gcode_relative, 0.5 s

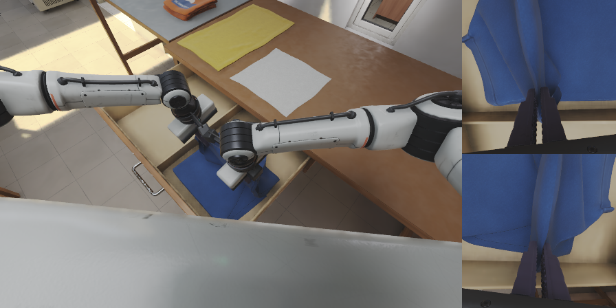R 374 -23 128, 17 -14 -97, 75 -62 22, 7. L 492 119 127, 17 -15 -97, -75 62 -22, 7. Base. Head 6 60. Camera 136 6 674, 50 5 -87, 10 -100 0

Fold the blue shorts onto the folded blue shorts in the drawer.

T1 G91 G1 X-41.8 Y35.0 Z-42.3 A0.6 B1.3 C0.1 S4.9
T2 G91 G1 X-40.9 Y34.5 Z-41.7 A0.9 B1.1 C-0.1 S6.8
